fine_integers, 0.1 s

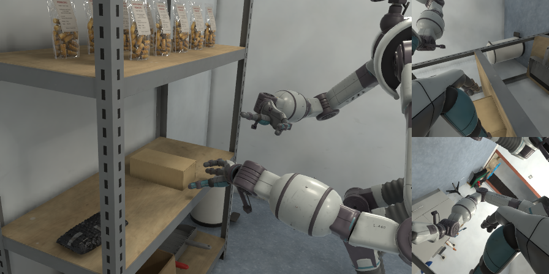R 524 171 245, 27 95 15, -95 29 -14, 119, tips 21 -14 152, 30 130 154, 6 130 154. L 681 303 53, 93 0 -36, -1 100 -3, 119, tips 21 14 152, 30 -130 154, 6 -130 154. Camera 274 1335 601, 34 -88 -34, -92 -39 7
52437,17124,24529,-9810,11214,9475,11900,2137,-1366,15189,2993,12969,15357,577,13036,15448,68109,30348,5275,-331,19370,-232,11900,2144,1358,15192,2993,-12963,15359,578,-13017,15447

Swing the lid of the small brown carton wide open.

56966,18333,24319,-6827,14745,10134,11900,2124,-1353,15192,2996,12954,15362,572,13023,15453,69168,29380,4308,57,19182,-219,11900,2136,1349,15194,2995,-12956,15362,579,-13006,15449
